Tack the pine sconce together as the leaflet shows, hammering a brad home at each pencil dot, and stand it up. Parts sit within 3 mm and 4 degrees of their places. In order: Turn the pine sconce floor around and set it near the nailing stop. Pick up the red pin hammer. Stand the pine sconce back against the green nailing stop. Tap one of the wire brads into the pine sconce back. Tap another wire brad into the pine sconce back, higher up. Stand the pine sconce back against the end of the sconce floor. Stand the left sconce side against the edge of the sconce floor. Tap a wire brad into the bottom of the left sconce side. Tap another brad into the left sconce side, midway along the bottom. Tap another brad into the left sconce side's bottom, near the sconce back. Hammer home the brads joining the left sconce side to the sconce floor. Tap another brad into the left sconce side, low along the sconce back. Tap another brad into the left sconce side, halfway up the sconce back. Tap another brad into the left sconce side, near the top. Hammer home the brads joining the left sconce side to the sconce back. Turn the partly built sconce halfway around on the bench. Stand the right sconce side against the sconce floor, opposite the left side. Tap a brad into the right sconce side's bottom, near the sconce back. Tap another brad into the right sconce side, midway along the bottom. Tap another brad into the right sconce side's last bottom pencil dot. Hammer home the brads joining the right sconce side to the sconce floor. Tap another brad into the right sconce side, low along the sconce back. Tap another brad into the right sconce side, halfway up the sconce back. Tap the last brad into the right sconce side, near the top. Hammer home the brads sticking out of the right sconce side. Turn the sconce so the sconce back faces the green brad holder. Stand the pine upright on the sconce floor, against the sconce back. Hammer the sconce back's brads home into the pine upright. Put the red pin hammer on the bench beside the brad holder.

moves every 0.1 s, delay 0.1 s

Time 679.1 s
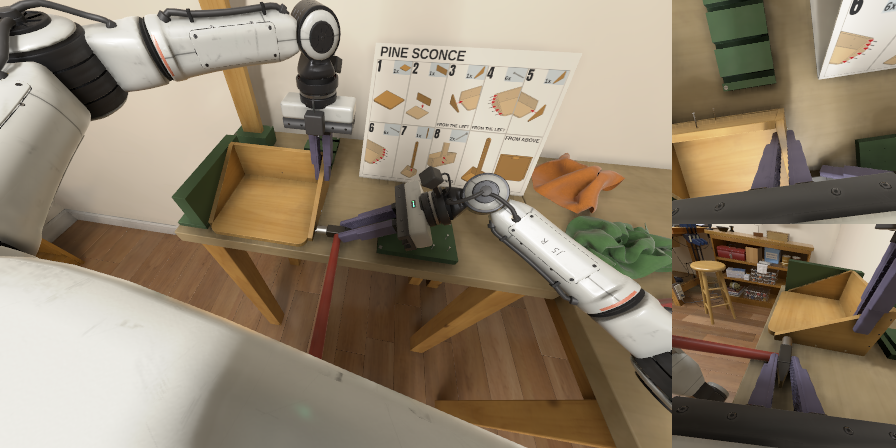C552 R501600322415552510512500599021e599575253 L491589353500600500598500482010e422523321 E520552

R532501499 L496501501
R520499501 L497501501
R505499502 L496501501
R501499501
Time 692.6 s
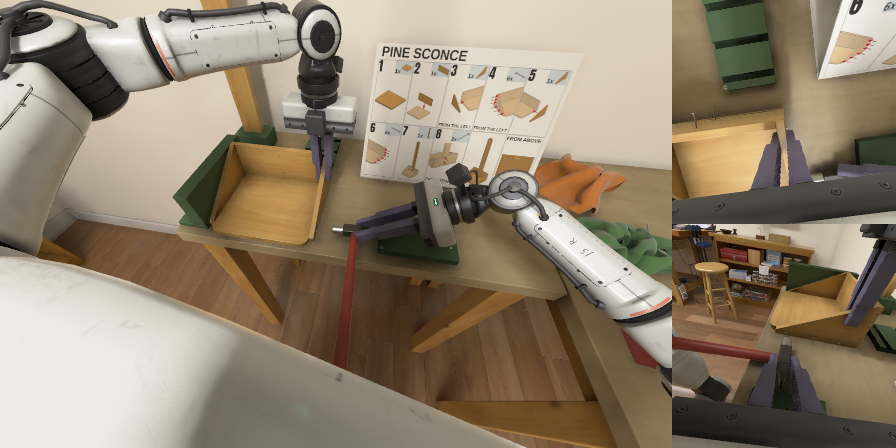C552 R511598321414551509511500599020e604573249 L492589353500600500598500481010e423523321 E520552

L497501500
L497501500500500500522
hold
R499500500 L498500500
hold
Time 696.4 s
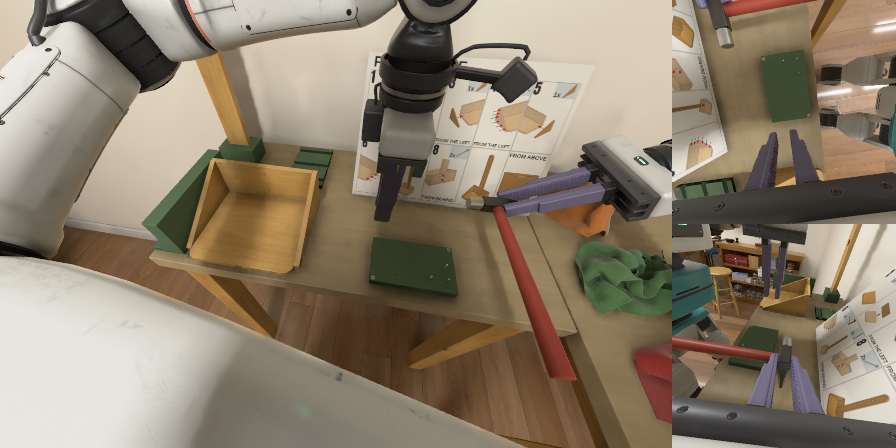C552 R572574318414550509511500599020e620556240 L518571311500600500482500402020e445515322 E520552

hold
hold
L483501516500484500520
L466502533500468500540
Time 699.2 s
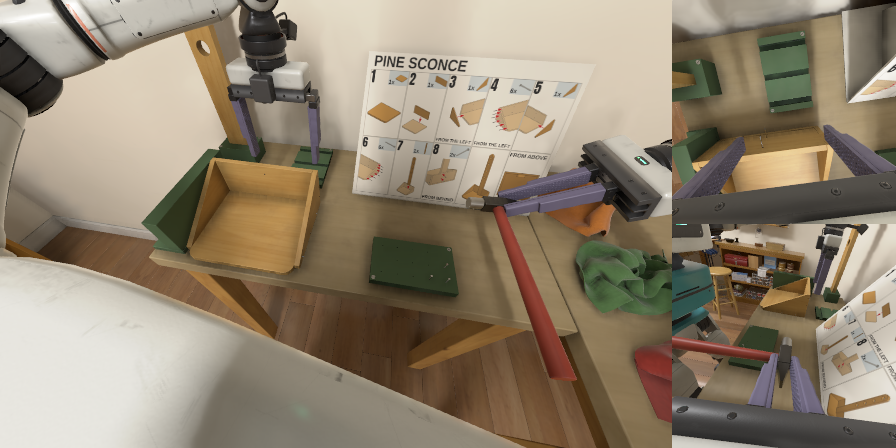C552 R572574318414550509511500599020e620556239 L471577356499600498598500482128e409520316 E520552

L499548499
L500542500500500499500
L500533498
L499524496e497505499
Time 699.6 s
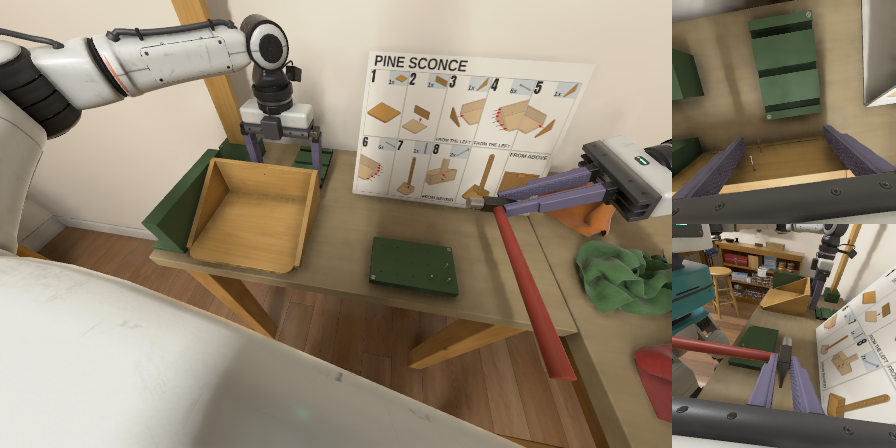C552 R572574318414550509511500599020e620556239 L471595356499600497598500481128e408528316 E520552

L499513494e497502499
L499503493e495502498
L498500492e494501497
L498500491e496499498
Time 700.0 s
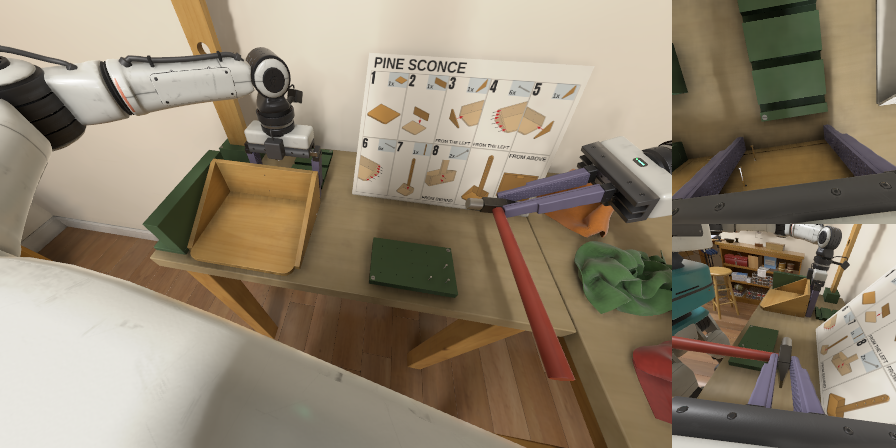C552 R572574318414550509511500599020e620556239 L470603353500600498598500481128e406531316 E520552

L498500491
L498499491
L498500490
L499500491
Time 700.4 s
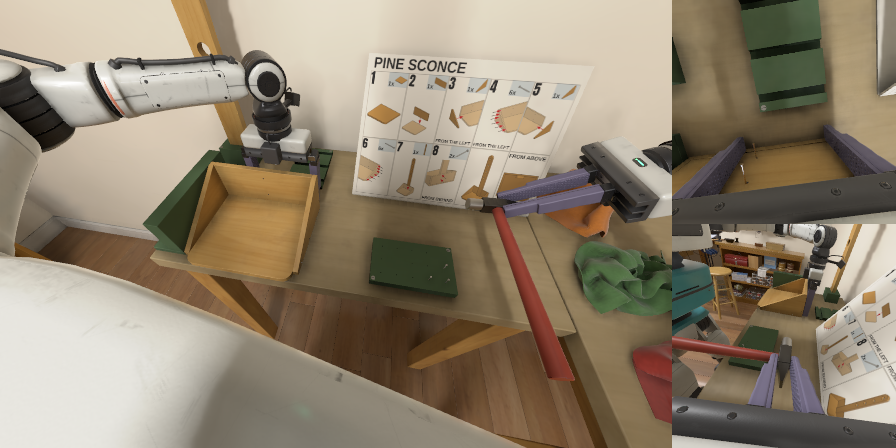C552 R572574318414550509511500599020e620556239 L470603350500600498598500481128e404530315 E520552

L499500495
hold
L500500499
hold
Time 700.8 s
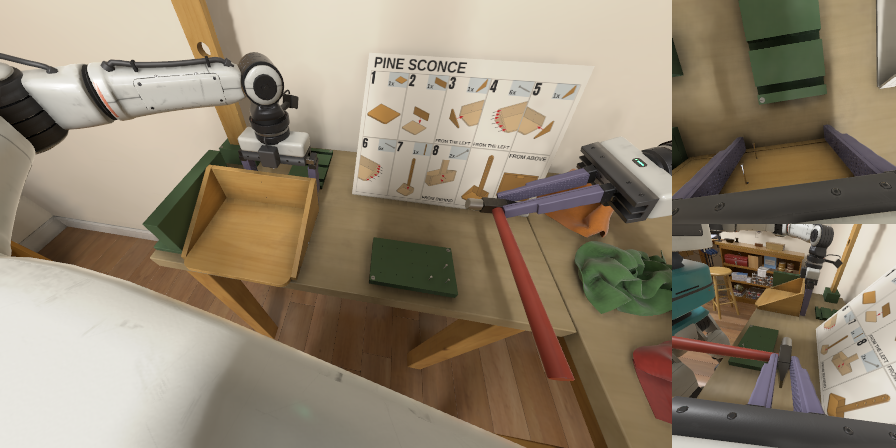C552 R572574318414550509511500599020e620556239 L469603347500600498598500481128e403530314 E520552

L500499500
R501499499499502501500 L501494505
R502499498500504501500 L502486509
L501469507
L500453503
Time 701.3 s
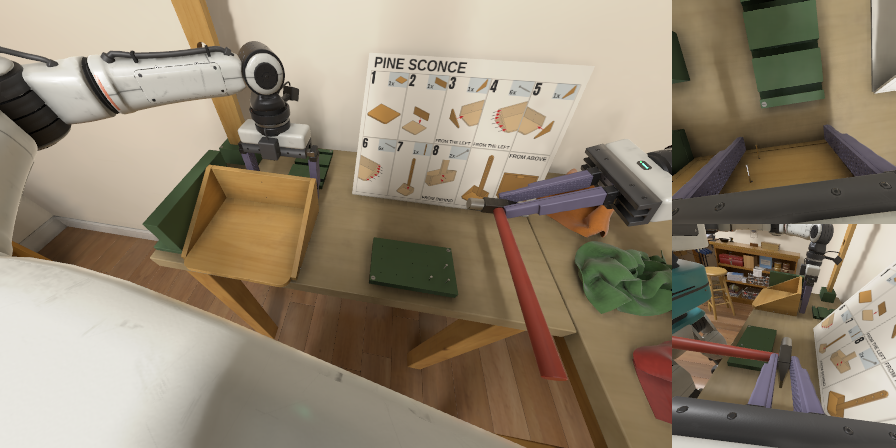C552 R573574318414550513515500599020e621557237 L470598350500600497598500481128e404529314 E520552

L500446500
L502448496500501500489e504477498
L512462483501508498500
L524479470503517496471
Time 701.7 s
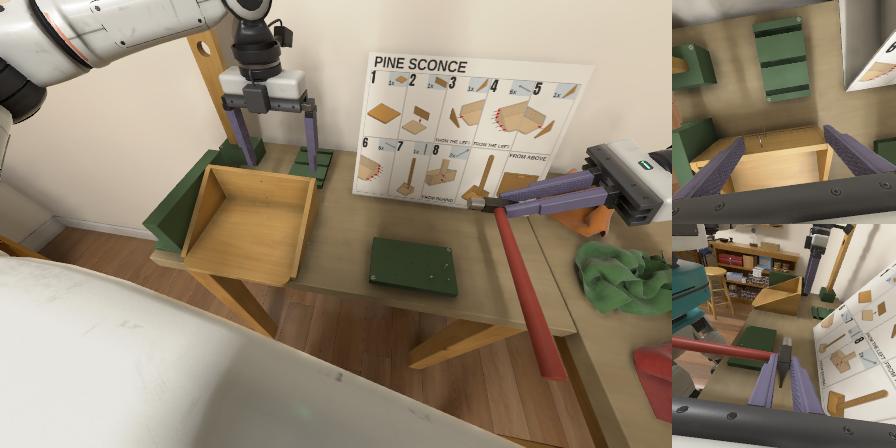C552 R573574318414550512514500599020e621557237 L471575349501600498598499479128e405521314 E520552

L538493464504526494500
L548500462505532493460
L552503461505534492473
L553504460505534492474e521499509
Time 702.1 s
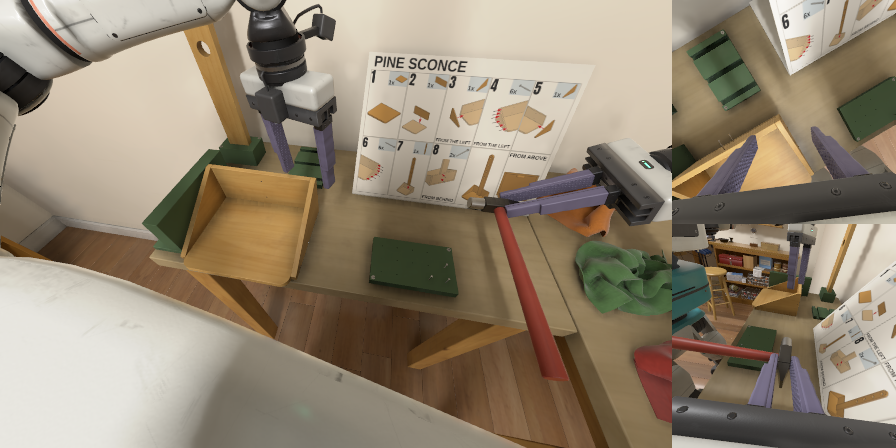C552 R573574318414550512514500599020e621557237 L489572332510599503580494441080e408519315 E520552

L552504460505534491500e525499509
L552503460505534491482e529503510
L553503459505534491500e532505510
L553503459505534491482e536505509
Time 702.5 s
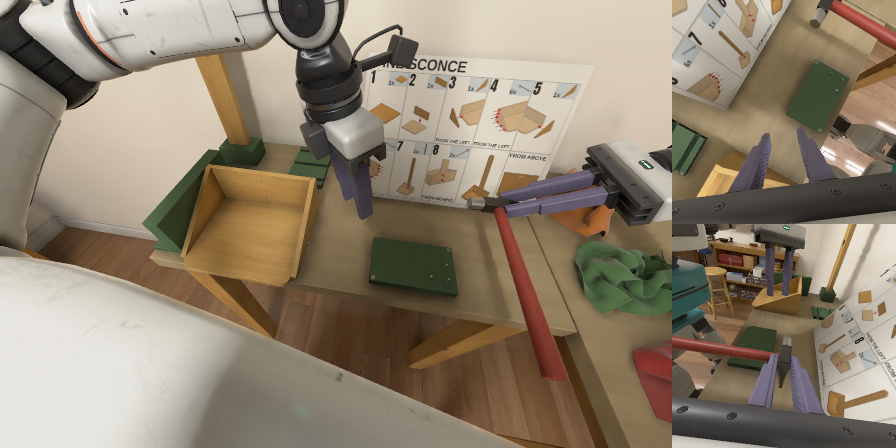C552 R573574318414550512514500599020e621557237 L512574315524597502539493408043e419519319 E520552

L551503460505533491500e538506507
L548505463505531491496e538508505
L541515471503524493500e532512504
L533525481502515496500e528517503
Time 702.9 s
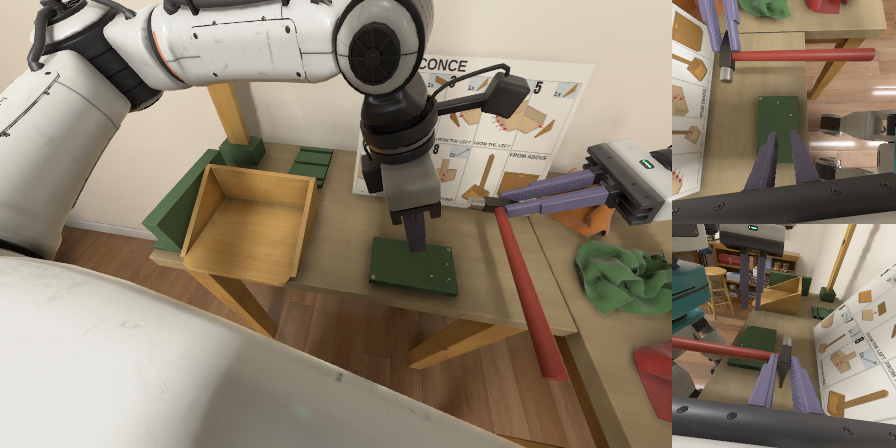C552 R573574318414550512514500599020e621557237 L533576298535594495491498400020e436521323 E520552

L524534489501507498500e521519502
L517537495
L509524499
L503508500500499499500
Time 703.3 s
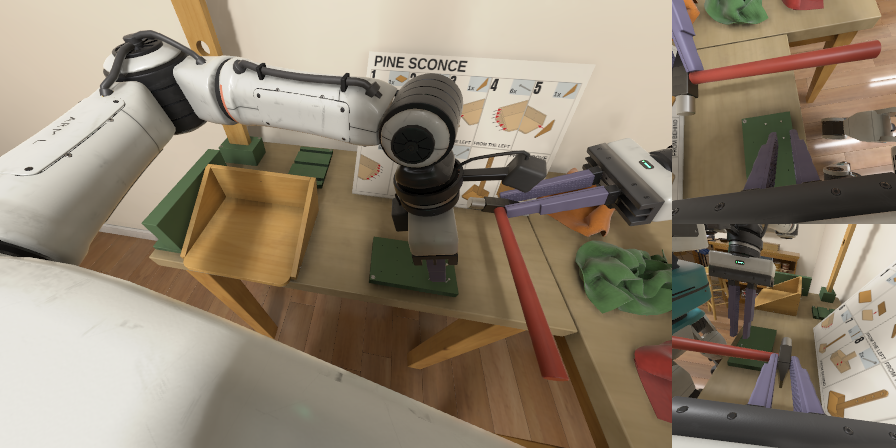C552 R573574318414550512514500599020e621557237 L543590293536593493481500402020e447529323 E520552

hold
hold
hold
hold
L499507502
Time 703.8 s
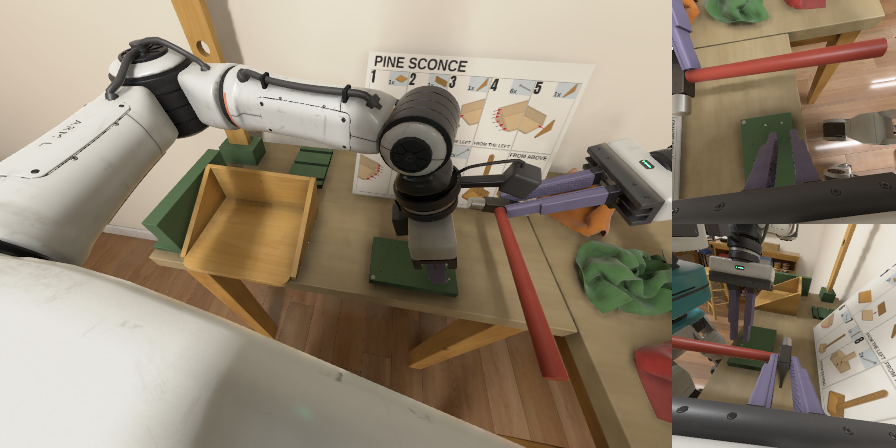C552 R573574318414550512514500599020e621557237 L543591293537593493482500402020e447530323 E520552

L499514502
L500513502
L500509501
hold
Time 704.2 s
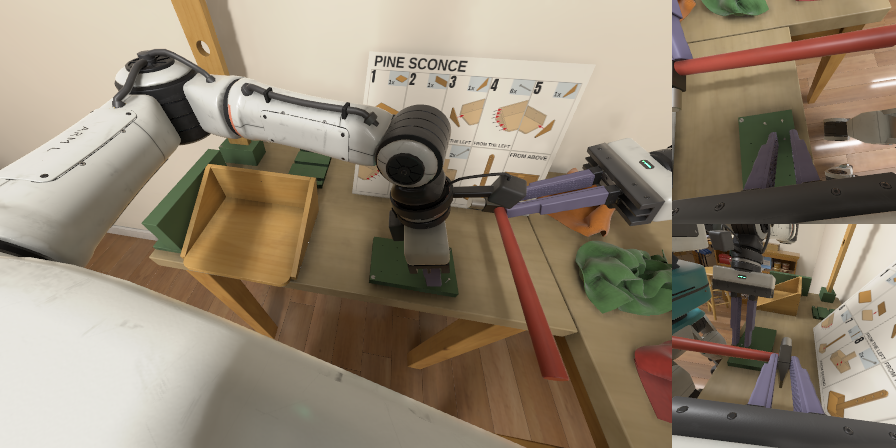C552 R573574318414550512514500599020e621557237 L543595294537593493482500402020e447532324 E520552

hold
L500500500
L500500500500500500480
hold
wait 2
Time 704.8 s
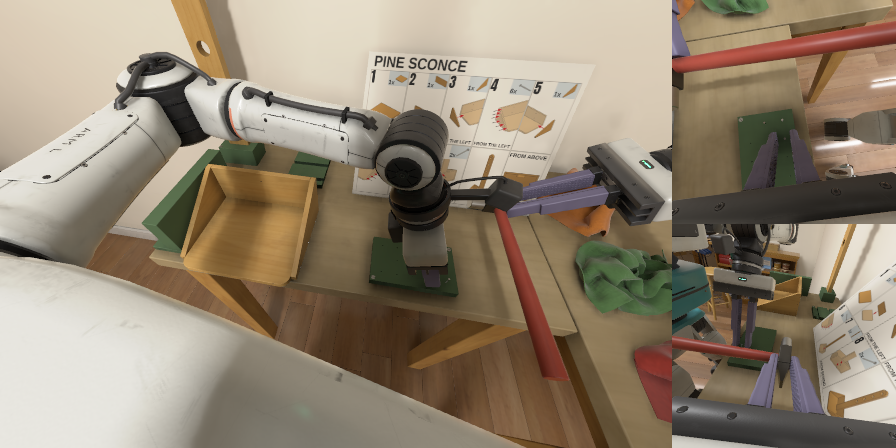C552 R573574318414550512514500599020e621557237 L543596294537593493482500402015e447533324 E520552

hold
hold
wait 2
L499489500
L497480504500500501500
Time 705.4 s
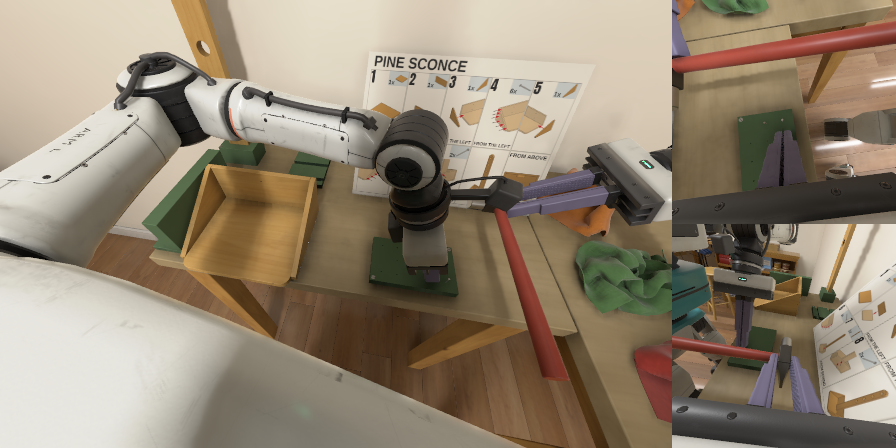C552 R573574318414550512514500599020e621557237 L543596294537593493482500402002e447533324 E520552

L486483519501500505500
L474492535502500509500
L468497543502500511500
L466498545502500512500e487488499
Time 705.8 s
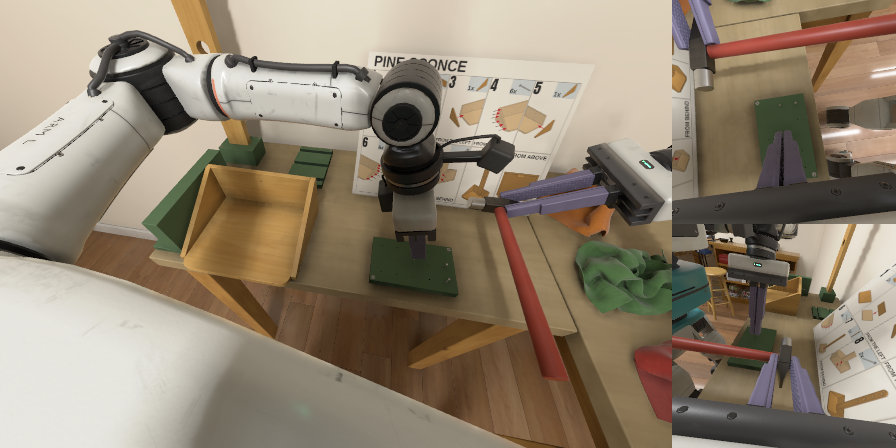C552 R573574318414550512514500599020e621557237 L535590305528596495482500402002e443529324 E520552

L466498545502500512500
L466497545503500512500
L467497545503500512500
L468498542503500511500
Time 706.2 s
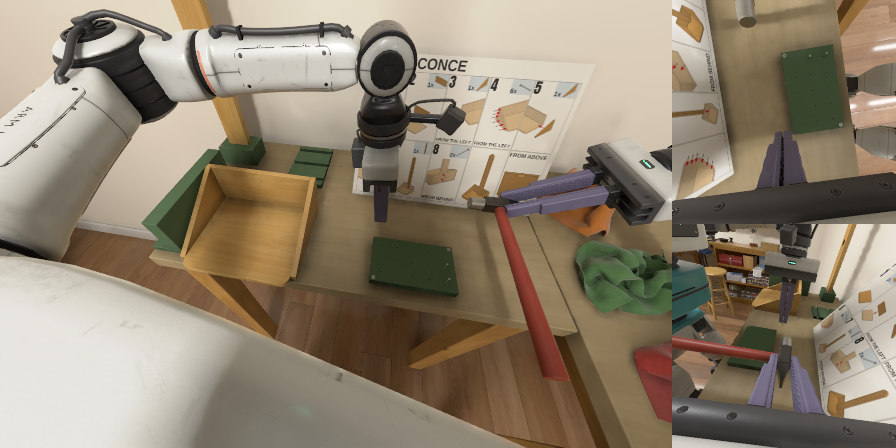C552 R573574318414550512514500599020e621557237 L520588325511599497481500402002e437525323 E520552

L470506531502500508500
L473514520502499505500
L478520511e485504499
L482522505501500501500e485505499
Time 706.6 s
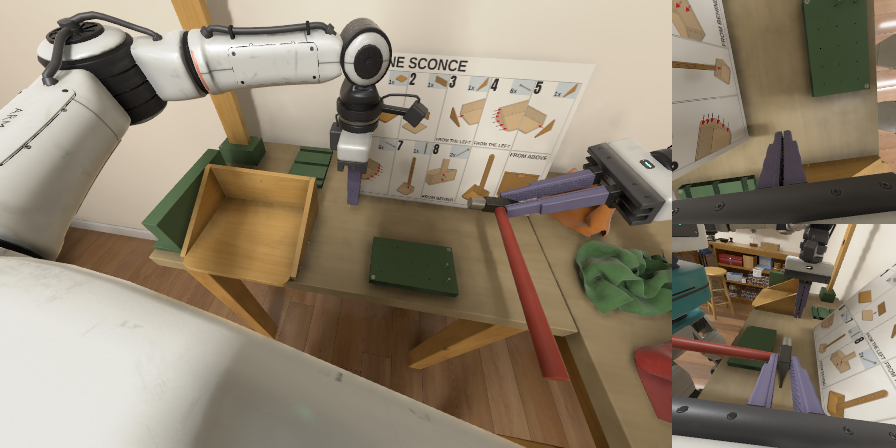C552 R573573318414550512514500599020e621557237 L507592337501600500482500402002e434525323 E520552

L492518502
L502515500
L506514499
L504517498
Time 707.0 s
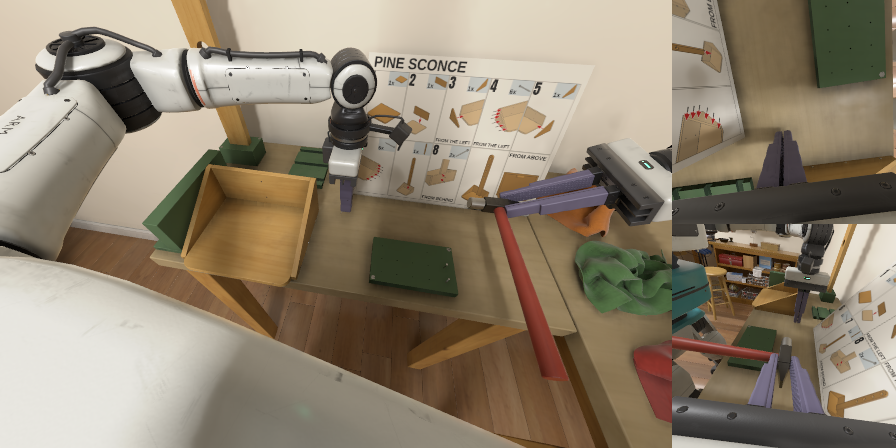C552 R573574318414550512514500599020e621557237 L505599338501600501482501402002e430528323 E520552

L503511499
L502503500500500500500
hold
L500500500
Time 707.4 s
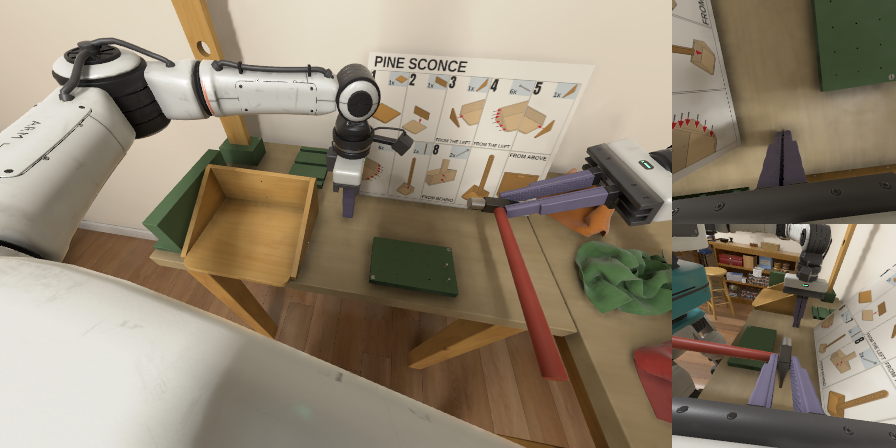C552 R573574318414550512514500599020e621557237 L506603337500600500482500402002e432530323 E520552

L500500500500500500510
L500500500500500500506
L500500500500500500508
hold
